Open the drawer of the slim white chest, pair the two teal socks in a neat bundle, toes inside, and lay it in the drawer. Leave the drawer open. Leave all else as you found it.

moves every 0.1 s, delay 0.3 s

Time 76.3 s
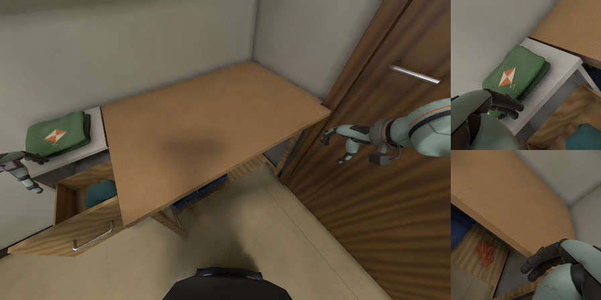C553 R578586311500600500473500596049t512509604i517571605m503570605e634544233 L374589301500600500551500414080t512513602i518408603m504409604e379508216 E503534

Lt500491502i500507502m500504501
Lt501501500i500499500m500500501
Li500497499
Lm500499500
L499498498
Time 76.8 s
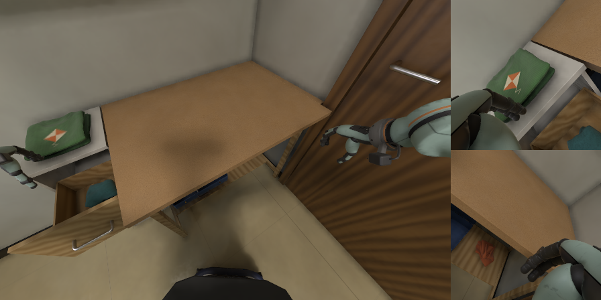C553 R578586311500600500473500596049t512509604i517571605m503570605e634544233 L374586301500600500551500414080t512507604i518414605m504411605e380507215 E503534

hold
Lt500501500
hold
hold
hold
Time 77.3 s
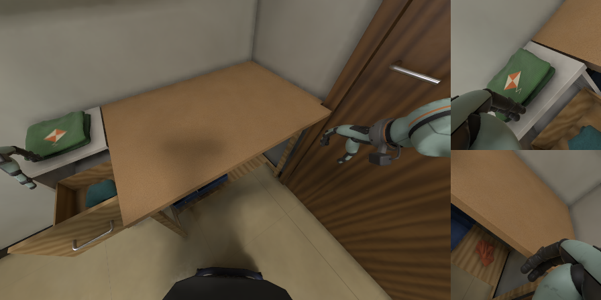C553 R578586311500600500473500596049t512509604i517571605m503570605e634544233 L374586300500600500551500414080t513510603i518411604m504411605e380507214 E503534

hold
hold
hold
hold
hold
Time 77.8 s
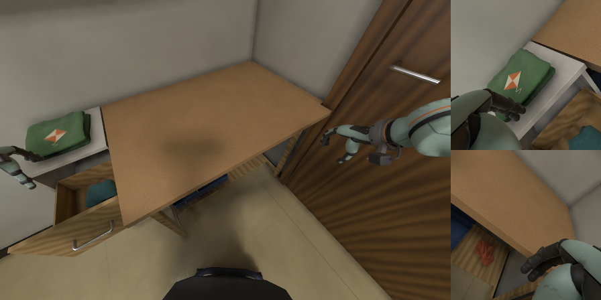C553 R578586311500600500473500596049t512509604i517571605m503570605e634544233 L374586300500600500551500414080t513511603i518411604m504411605e380507214 E503534

hold
hold
hold
hold
hold
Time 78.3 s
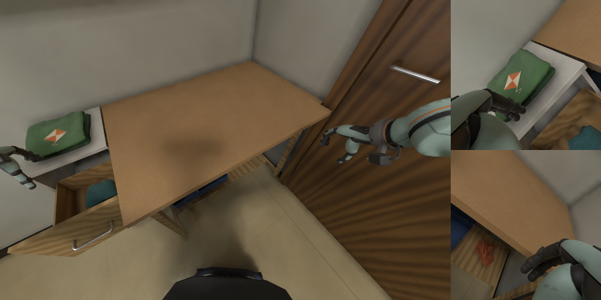C553 R578586311500600500473500596049t512509604i517571605m503570605e634544233 L374586300500600500551500414080t513511603i518411604m504411605e380507214 E503534

done
